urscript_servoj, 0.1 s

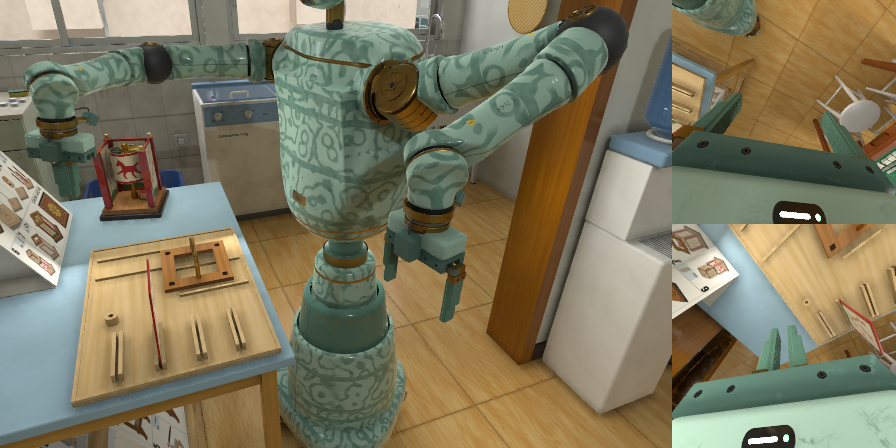R joints 97 19 -92 60 -125 105 137, 609 -152 313, 9 -1 -100, -78 62 -8, 12. L joints 38 121 -56 130 120 -70 34, 239 485 290, 1 -1 -100, -1 100 -1, 110. Torso joints 390. Base. Camera 679 865 717, -52 -70 -48, -81 59 2
servoj([1.6870, 0.3332, -1.6009, 1.0508, -2.1787, 1.8293, 2.3880]) # right
rq_move(228) # right
servoj([0.6675, 2.1148, -0.9814, 2.2619, 2.0938, -1.2262, 0.5921]) # left
rq_move(0) # left
set_torso([0.390])
set_base([0.000, 0.000, 0.0000])

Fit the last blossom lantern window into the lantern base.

servoj([1.6903, 0.1638, -1.6124, 1.0247, -2.1681, 1.8414, 2.3501]) # right
servoj([0.6694, 2.1166, -0.9829, 2.2626, 2.0948, -1.2248, 0.5896]) # left
set_base([0.000, 0.000, 0.0002])
